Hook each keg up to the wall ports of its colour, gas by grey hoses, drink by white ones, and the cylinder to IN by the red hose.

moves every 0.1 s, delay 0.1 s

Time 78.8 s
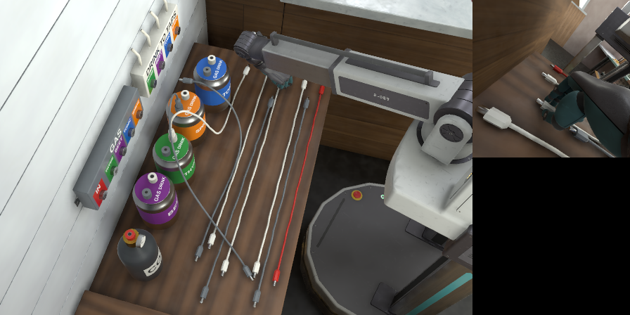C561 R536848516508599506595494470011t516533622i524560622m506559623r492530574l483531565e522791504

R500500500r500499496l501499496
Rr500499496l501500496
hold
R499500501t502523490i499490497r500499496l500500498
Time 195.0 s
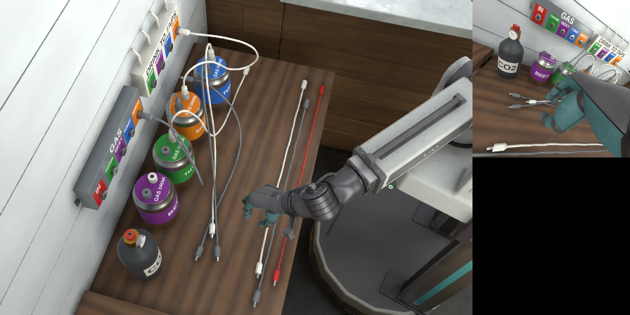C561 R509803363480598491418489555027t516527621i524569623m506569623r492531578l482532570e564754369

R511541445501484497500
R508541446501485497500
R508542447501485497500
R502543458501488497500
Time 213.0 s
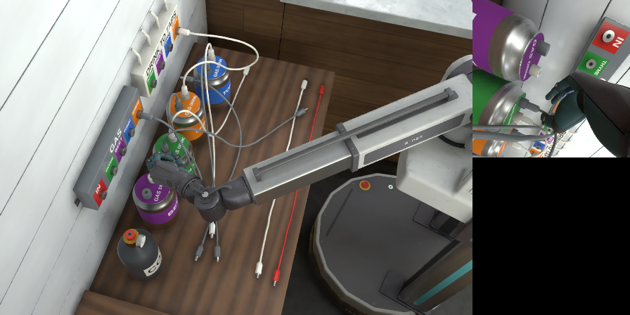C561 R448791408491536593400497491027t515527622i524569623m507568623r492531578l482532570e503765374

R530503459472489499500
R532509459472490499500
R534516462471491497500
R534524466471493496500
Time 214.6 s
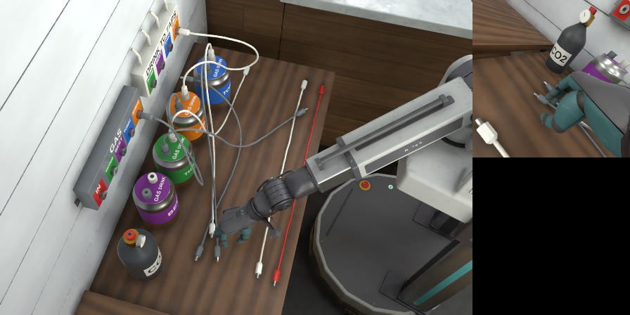C561 R492836366495598483401494492027t515526622i524569623m507568623r492531578l482532570e543780389

hold
B503502500
B511508500
B519514501
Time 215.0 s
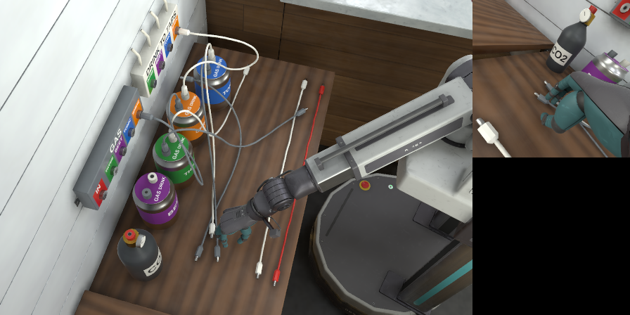C561 R492836366495598483401494492027t515526622i524569623m507568623r492531578l482532570e543780389

B519515501
B511509500
hold
hold
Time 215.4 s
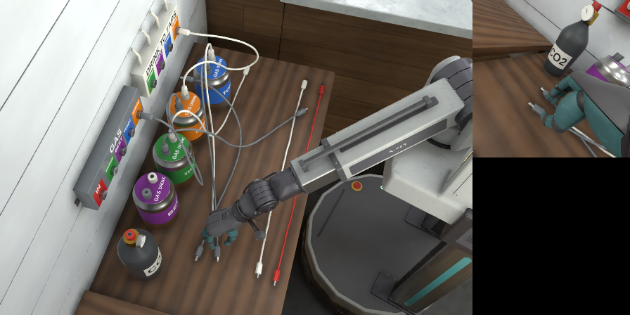C561 R482837365496598483401494491027t515526622i524569623m507568623r492531578l482532570e534780388

hold
hold
R498501501
hold
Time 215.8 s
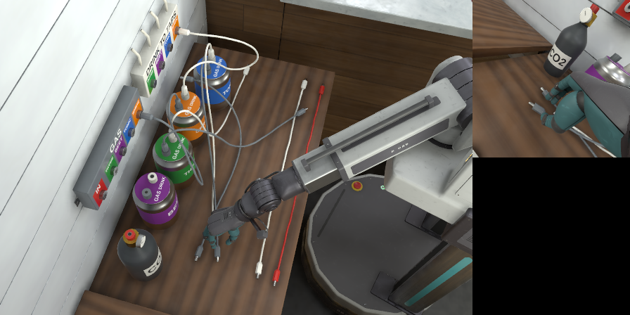C561 R483836365495598483401494491027t515526622i524569623m507568623r492531578l482532570e534780388

hold
R498504499500501500500
R497510497500503500500
R496517495500504500500
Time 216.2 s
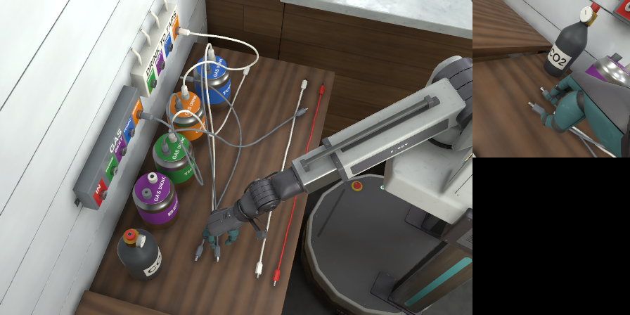C561 R483838364495598483400494493027t515526622i524569623m507568623r492531578l482532570e534781387

R496521496500504500500
R496519497500503500500
R498515499
R500510500
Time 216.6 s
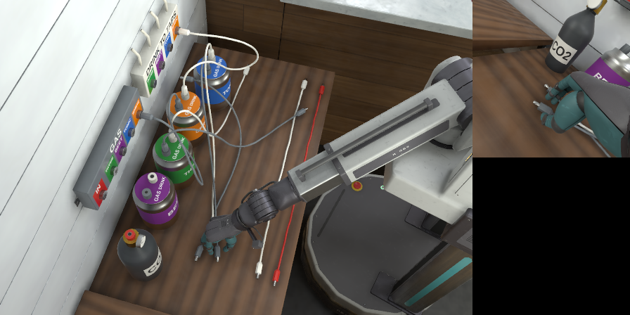C561 R481846363494598483400494498027t515526622i524569623m507568623r492531578l482532570e532788384

R500506501
hold
hold
hold
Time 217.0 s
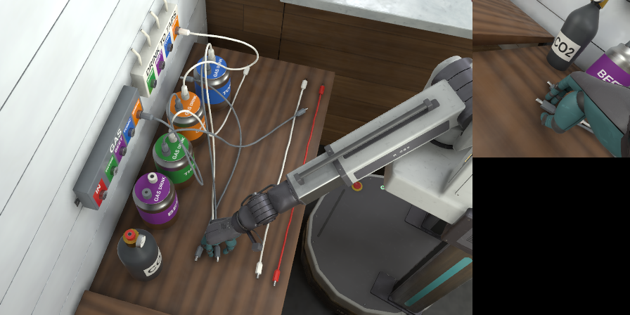C561 R481848362494598483400494498027t515527622i524569623m507568623r492531578l482532570e532789384

R499501501500501500500t500504500i500496500m500497500
R499501501500502500500t500505500i500494500m500495500
Ri500494499
Rt500505500i500494499m500495500
Rt500504500i500495499m500495500
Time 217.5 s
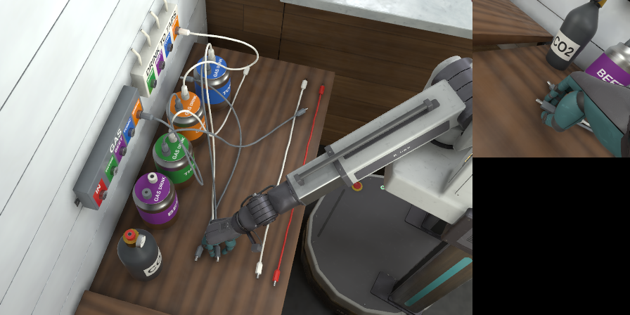C561 R481848362494598484400494499018t515530622i524563623m507564623r492531578l482532570e532789383

Rt500505500i500498500m500495500
Rt500502500i500503501m499500500
Rt501510497i499499500m499496498r500500498l501500499
Rt502518493i498494499m499492496r500499496l501499496
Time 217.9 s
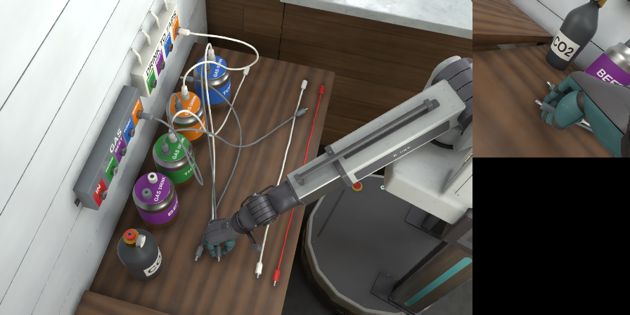C561 R481848362494598484400494499016t515532623i524562623m506562623r492531578l482532570e532789383

Rt502522490i498490497m500488494l502499496
Rt502520491r500499496l502499496
Rt501521492i499488497m499487495r500499496l502500496
R500499501t501520492r500499496l501499496
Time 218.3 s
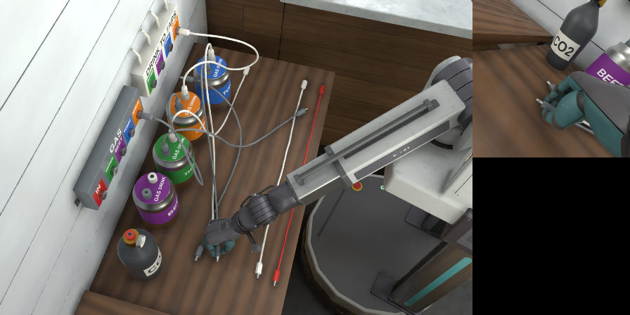C561 R481848363494598484400494499012t516535621i523562622m507561622r492530574l483531565e532790383

R500494501499500501500r500499496l501499496
R501485502t502521491r500499496l500499496
R502469503498502502500t501519492i499492498m500490495r500499496
R504455505497506501500t501516494i499494498m500491496r500499496l500500498
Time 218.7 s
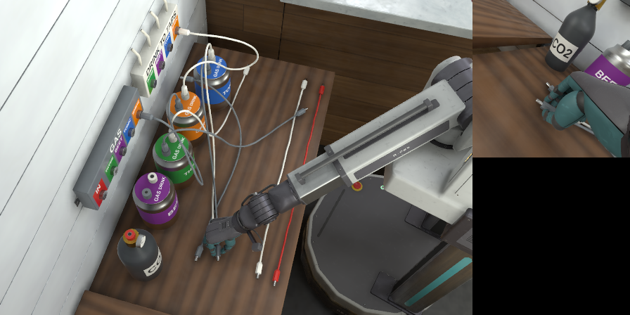C561 R481844363493598483400493500011t515534622i524560622m506560623r492529569l484530560e534784384

R510445509495512498500r500499496l500501498
R514440513493518495500t501518493i498493498
R517438515493520494500t501520492i498491498m499489495r500500497
R517437516493521495500t502522491i498490497m499488494
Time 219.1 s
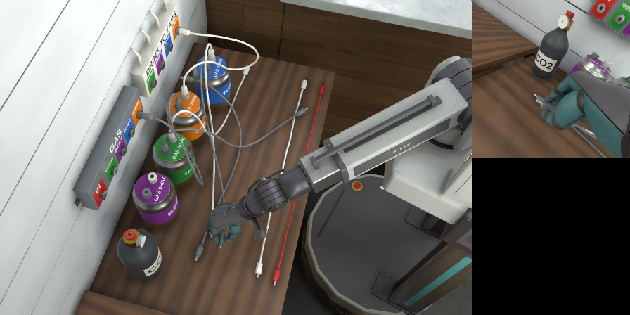C561 R486820366492597477402497520012t515534622i523561623m506560623r492528566l483531557e541763385

R512437516493521497500
R505439518493522498500r500501498
R497452531494525496500
R491467545495528495500
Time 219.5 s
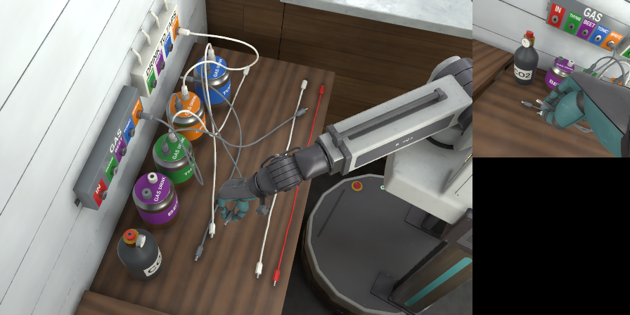C561 R490794373488595470413505549012t515534622i523561622m505560623r492528565l483531557e544743388

R480473548495529496500
R471472545496529496500
R465470541496529496500
R464468538496529497500
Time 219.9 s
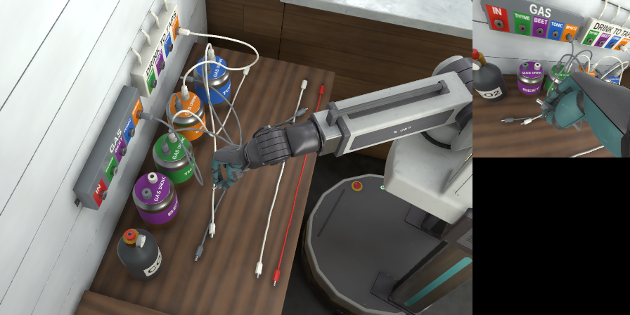C561 R481782391482593469441514579012t515534622i523561622m505560623r492529564l483531557e531731395

R463467537497529497500t501521491
R461468535498529497500
R458477531499529496500
R456489526500528494500
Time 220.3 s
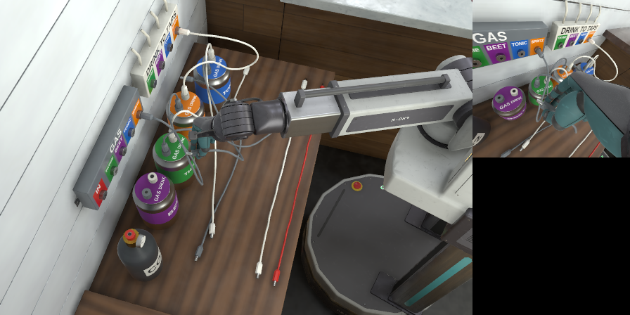C561 R466768406474593475479520596012t515534622i523561622m505560623r492529564l483531557e509719399

R457505520502524492500
R462516513502520491500
R473516508502514494500
R484510505501508496500
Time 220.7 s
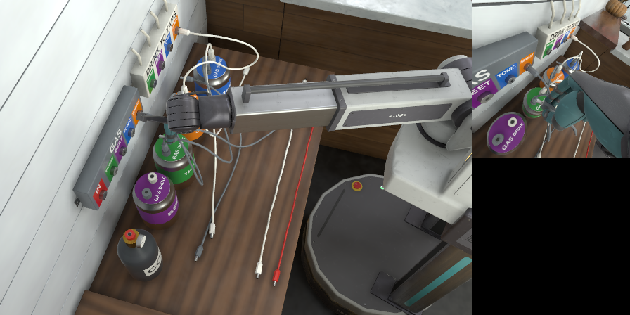C561 R449771414478596485514519597012t515534622i523561622m505560623r492529564l483531557e483721398

R494504503501503498500
Rt499515495i500493499m500491496r499500498l501500500
R500500501500500500500
hold
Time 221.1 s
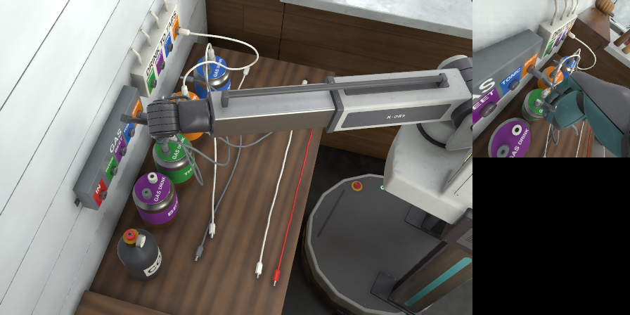C561 R446773414480597487519517597012t514534622i523561623m506560623r492528564l483531557e479722398

hold
hold
Rt501516494i499496499l500500501
R497500503500500501500
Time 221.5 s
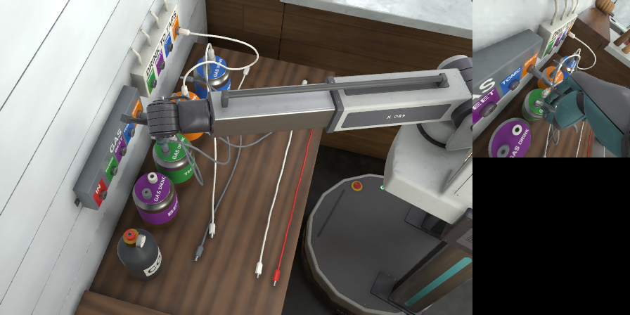C561 R446773414480597487520517597012t513533622i524559622m506560623r492528564l483531556e479722398

R490502506501501504500
R482504508501501506500
R477504509502501507500
R478503509502501505500
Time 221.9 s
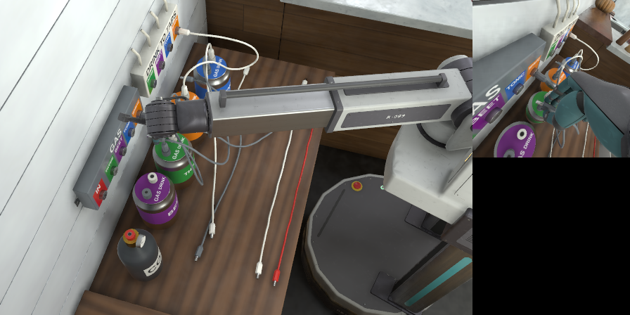C561 R441774417474596489520517597012t513533622i523560622m506560623r492528564l482531556e476724399

R485501506501501503500t502518493i499494498m500489495
R492500504t502516494i499495499m500490496
hold
hold
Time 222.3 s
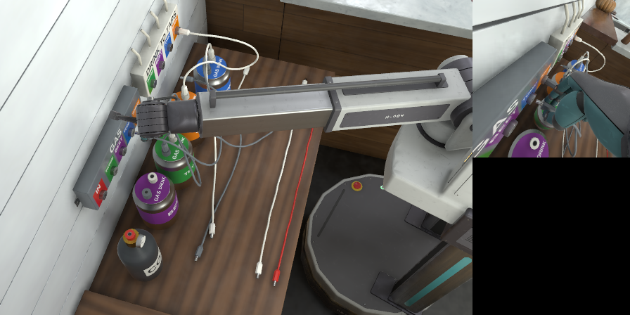C561 R435775419470595490520516597012t514533622i523560622m506560623r492528564l482531556e473725400

R500499501
hold
hold
hold
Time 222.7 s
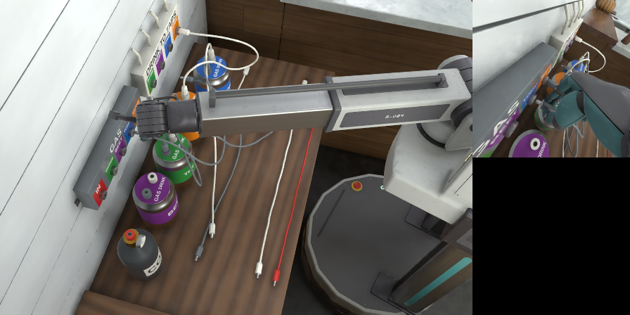C561 R435775419470595490520516597012t514533622i523560622m506560623r492528564l482531556e473725400

hold
R499502501500497502500
R499503502501494504500
R498502502
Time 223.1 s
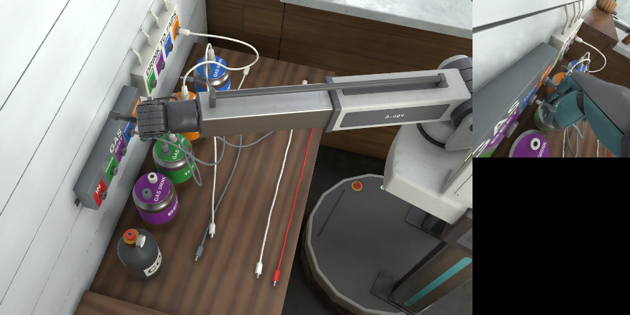C561 R435776419468594490517516597012t514533622i523560622m506560623r492528564l482531556e475726400

R496500502
R495500502
R496500503
Rt503517494m499489495
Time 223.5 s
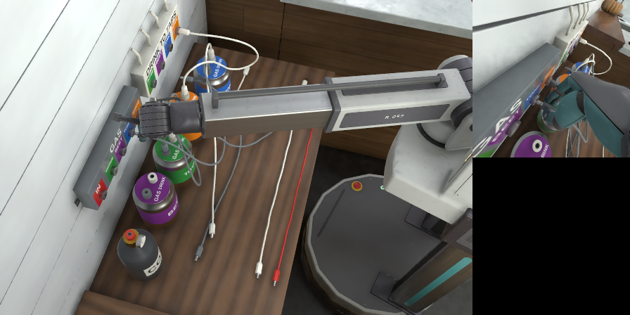C561 R433776419467594490514516598012t513534622i523560622m506560623r492528564l482531556e474727400

R497499502t504519493i499493498m499488494
Rt505521492i499492498m499486494
Rt505522491i499491498m499486493
R497500502
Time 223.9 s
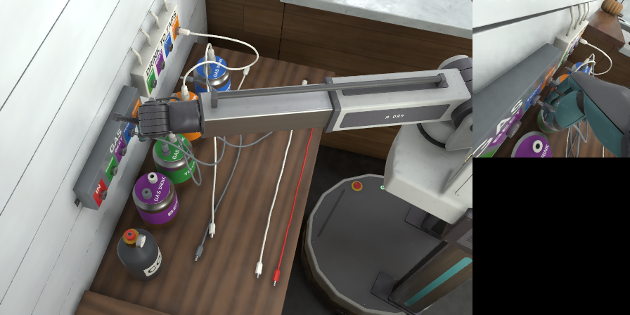C561 R433776419467594490514516598012t513534622i523560622m506560623r492528564l482531556e474727401

R495500502
R493500503500500501500
R491500503
R491500502t508523491
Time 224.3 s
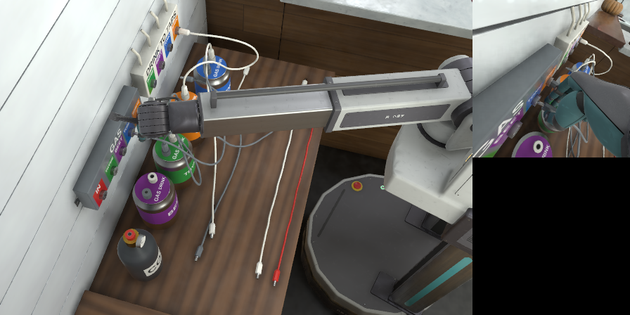C561 R432776419467594490514516598011t511533622i523559622m505560623r492528564l482531556e472727401

R494499502
Ri499496499
hold
hold
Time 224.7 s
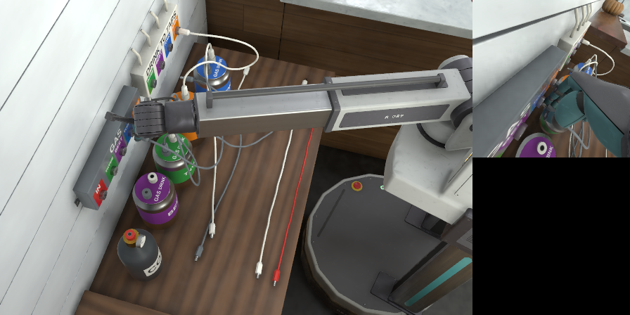C561 R430776419467594490514516598009t514534622i522557622m505559622r492528564l482531556e471727401

R498500505499496496500
R497500506498492492500
R497500506497491491500
R497500505497491491500
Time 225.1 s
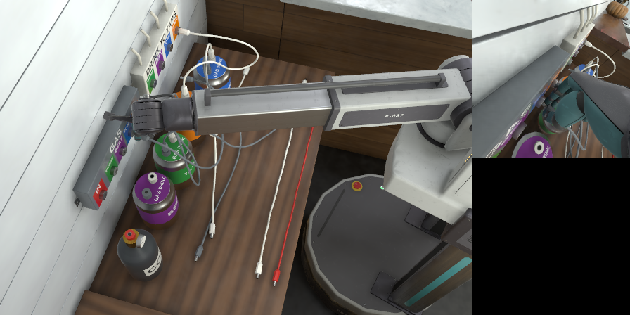C561 R430776420474596486508517598009t514534622i522557622m505559622r492528564l482531556e469725404

R495501505498494494500
R493501504
R491501504
R489502504t504523490i500494498m501490496
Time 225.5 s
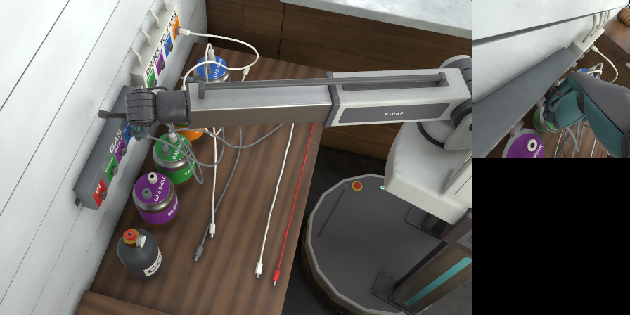C561 R430776420482597482503519598009t514533622i521556621m505559622r492528564l482531556e466724405

R489502504
hold
hold
hold
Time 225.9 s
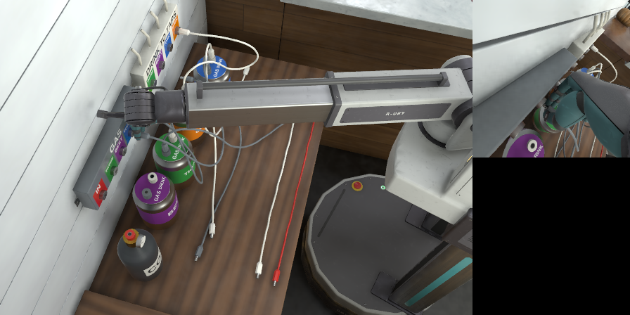C561 R430776421483597482504519598009t512533622i521555621m506558622r492528564l482531556e465724405

R496501501
R501501500
R505501499
R507501499
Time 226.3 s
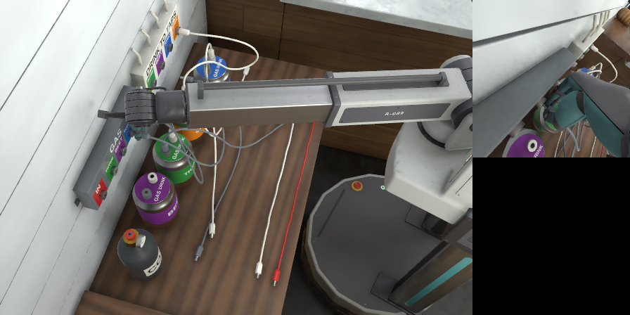C561 R430776420482597482503519598009t513533622i522556621m506559623r492528564l482531556e467724405

R507500501500499501500
R505498502500499502500t503522491i499492498
Rt502521491m499488494
R500499502
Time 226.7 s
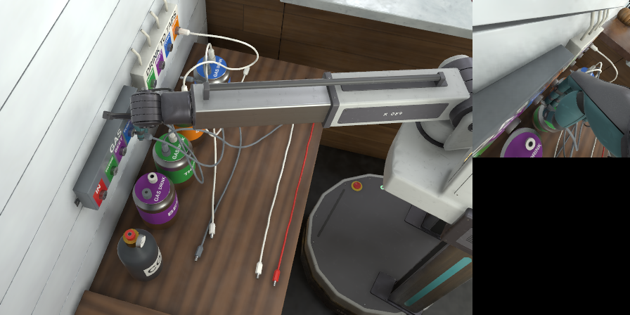C561 R432776420481596482502519598010t514535622i523558622m506560623r492528564l482531556e470724405

hold
hold
R506497500
R513492497500499501500
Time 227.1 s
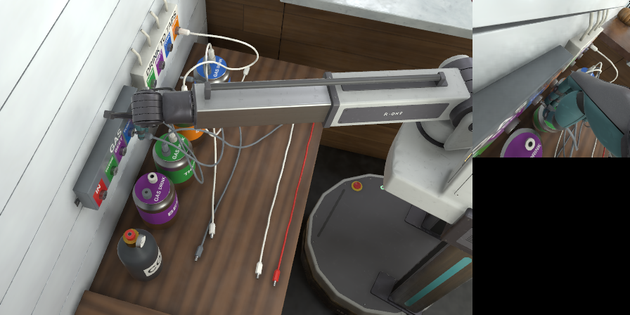C561 R432776420480596482502519598009t514534622i523557622m506559623r492528564l482531556e471724405

R527486493500498503500
R540483489499496504500
R552487483499490503500
R558494478498485503500
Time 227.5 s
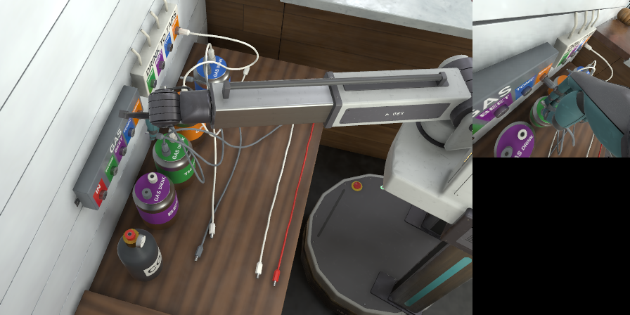C561 R445770416477595480496519598009t514534622i523557622m506560623r492528564l482531556e490720402

R560501475498480503500
R559504474499477503500
R558507473499474503500t501520492i499491497
R553512474499473503500
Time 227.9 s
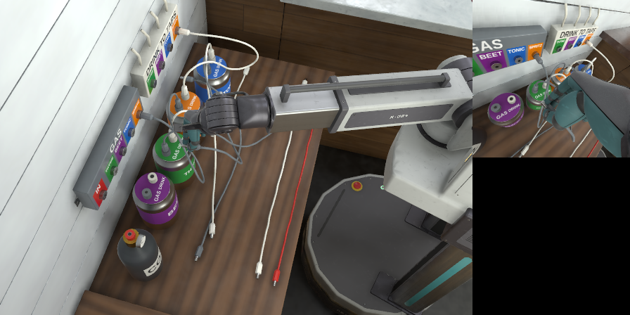C561 R471770404479594472466519592009t514534622i523557622m506560623r492528564l482531556e522722399

R538529475501472501500
R521546476502471498500
R511555477503471497500
R509556478503471498500
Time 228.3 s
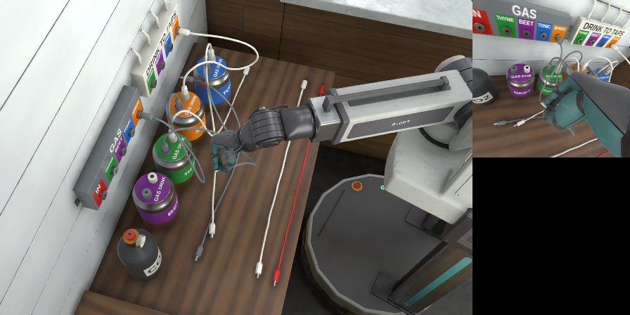C561 R486785392491594468431518570009t513534622i523556621m506560623r492528564l482531556e536736398

R508556479503471500500
R508555480503471502500
R508554480504472503500
R508553480504472505500
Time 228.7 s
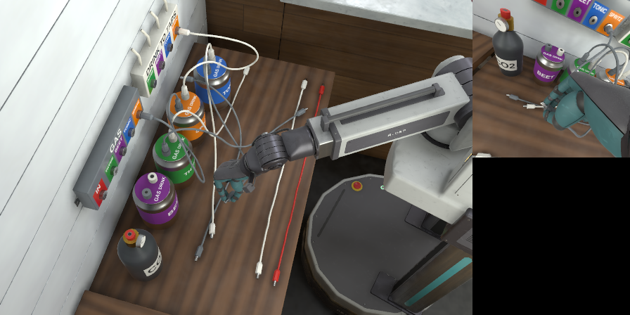C561 R490808383503596472408514536009t513534622i523556621m506560623r492528564l482531556e540755397

R508555481505472507500
R507555484506473508500
R504552490506477509500
R501545496505482509500
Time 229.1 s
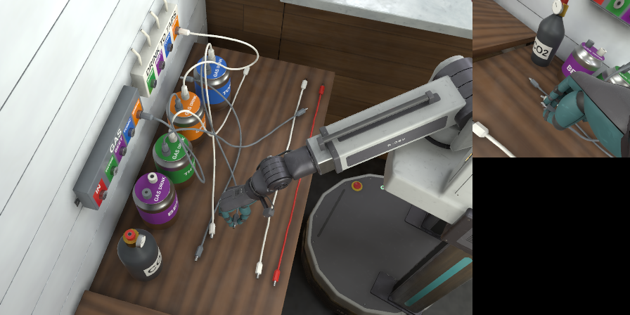C561 R494831375503598482400502498009t513534622i523556621m506560623r492528564l482531556e543775396

R500532500504489506500
R499520502503494504500t504520492i498491497
R499513502501497502500
R499511501
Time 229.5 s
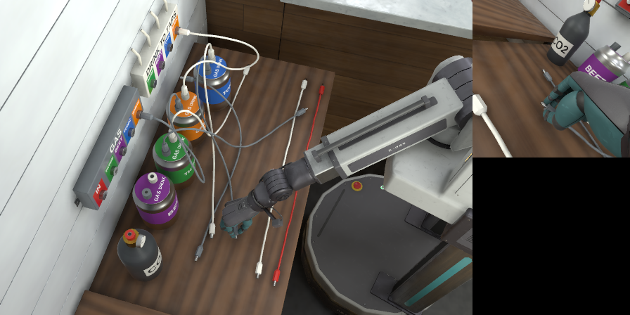C561 R494842375497599487402495483009t513534622i523556621m506560623r492528564l482531556e544783396

R499508501
R499505501
hold
hold
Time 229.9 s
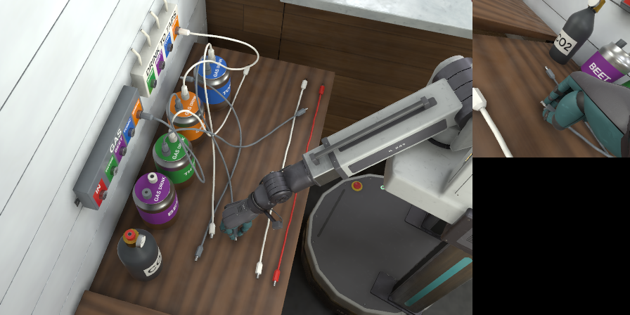C561 R494846375496599487402494482009t514534622i523557622m506559623r492528564l482531556e543787397

hold
R500501501t501510496i499495498m500494497r500500499
Rt499500500i500499500m500501500r500500501l500500501
R500501501t500499500i500501500r499500500l499500500
Rr500500499l500500499
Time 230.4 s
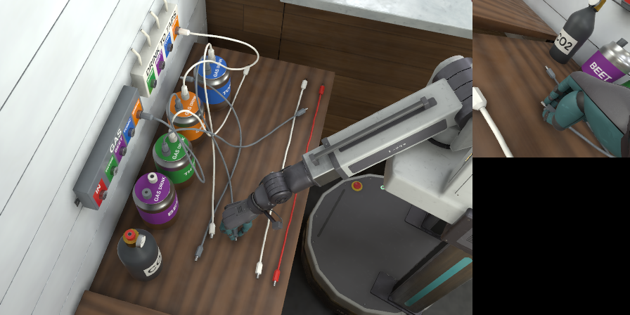C561 R494847375496599487402494482012t513532622i523558622m506561623r492528564l482531557e543787396

Rt501500500i500501500m500501500r500500499l501500500
Rt500499500i500501500l501500500
Rt500495499i500506500m500505499r500500501l500500501
Rt501493500i500512500m500508500r500500505l500499505
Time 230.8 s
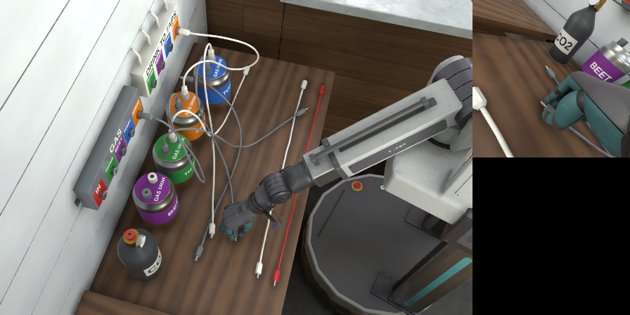C561 R494847375496599487402494482016t514530622i523560622m506563623r492528564l482531556e543787396

Rm500507500r500502509l500500509
Rt501497500i501506500r500501507l501500508
Rl500502508
Rr500501503
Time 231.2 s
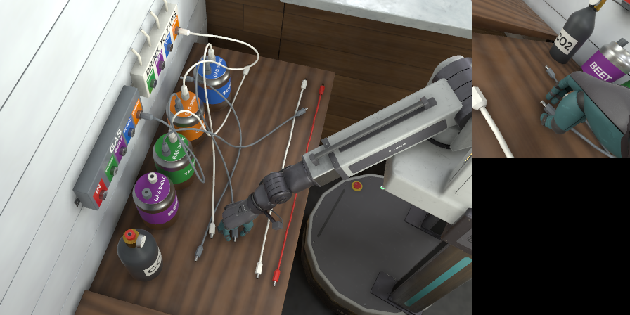C561 R494847375496599487402494482030t515525622i524570623m506570623r492529572l482530564e543787396

Rr500501503l500502505
Rr499501503l500501502
Rr499501503l500501502
R500500502499503500500
R500500503499506500500
